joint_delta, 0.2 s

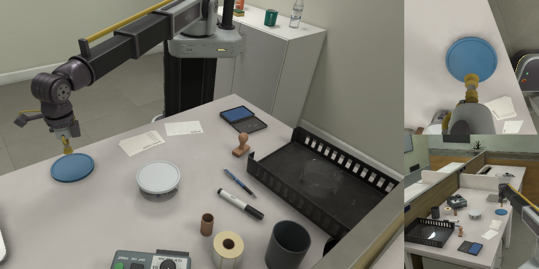R joints 31 88 194 179 0 -87 -134, 783 -437 61, 1 -1 -100, -97 -23 -1, 40. Torso joints 541. Camera 1437 -188 599, -79 15 -60, 14 99 6

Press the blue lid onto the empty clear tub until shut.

R500496501501501500499500
